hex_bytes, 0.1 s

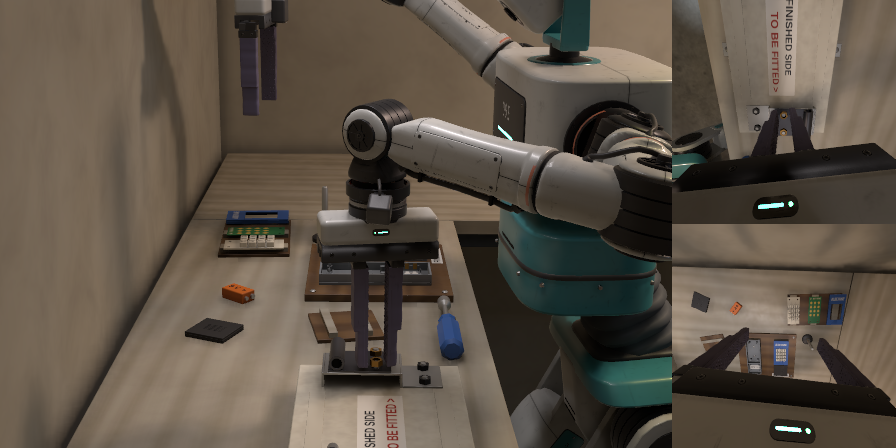R -120 292 1689, 0 100 0, 14 0 99, 128. L 45 487 1130, 0 100 0, -99 0 -13, 21. Base. Camera 560, 0 28 96, 100 0 0

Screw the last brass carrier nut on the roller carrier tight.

8008008008008008000008008008007FF8027B7D5F800800800
